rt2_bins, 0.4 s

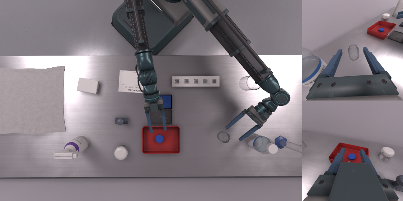R 556 575 112, 53 78 -33, 83 -56 0, 50. L 325 835 93, 91 4 -40, 5 -100 0, 69. Camera 483 454 1108, 1 1 -100, -70 71 0

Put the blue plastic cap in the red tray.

1 128 128 128 128 128 128 97 128 128 128 128 128 128 34
